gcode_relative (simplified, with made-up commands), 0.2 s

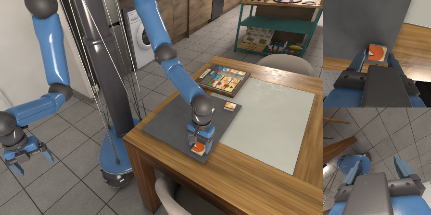R 445 -457 855, 0 0 -100, 0 -100 0, 94. L 666 143 796, 0 0 -100, 92 39 0, 66. Base. Camera 1068 -208 1452, -69 33 -64, 49 87 -8

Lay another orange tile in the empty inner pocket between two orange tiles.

T2 G91 G1 X-0.6 Y0.2 Z-6.3
